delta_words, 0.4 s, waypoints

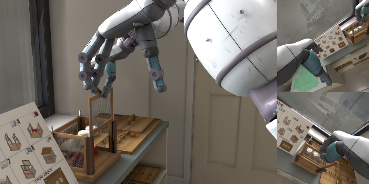R -125 264 1129, -5 100 1, -95 -5 30, 0, tips 21 48 153, 34 68 154, 9 67 154. L -26 133 664, 0 100 -1, 94 0 -33, 119, tips 21 14 152, 30 -130 154, 6 -130 154. Base. Camera 543, 0 23 97, 100 0 0

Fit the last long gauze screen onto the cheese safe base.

R down 70 open 1t500513495i499494498m499493497 L right 0 B500500500
